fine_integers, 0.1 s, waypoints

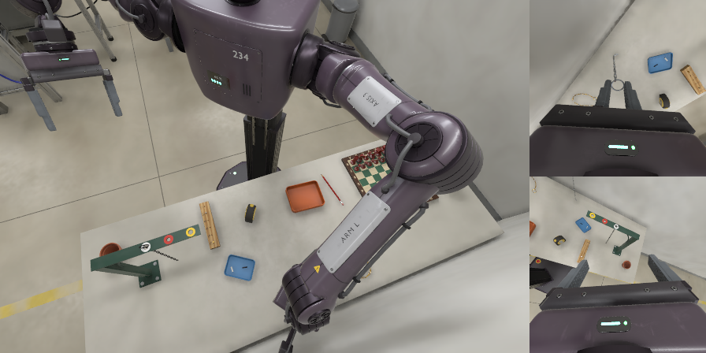R 385 -206 611, 51 36 -78, 84 -41 36, 110. L 531 354 294, 0 0 -100, -15 -99 0, 23. Base. Camera 544 251 1025, -41 -14 -90, -40 92 3
38474,-20570,61130,24215,17085,10342,11000,53115,35446,29390,-31323,2318,59,2319,0,0,0

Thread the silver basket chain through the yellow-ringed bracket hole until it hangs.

38444,-20524,61134,24194,17083,10350,11000,53110,35449,29374,-31348,2341,-58,24,10,-8,0
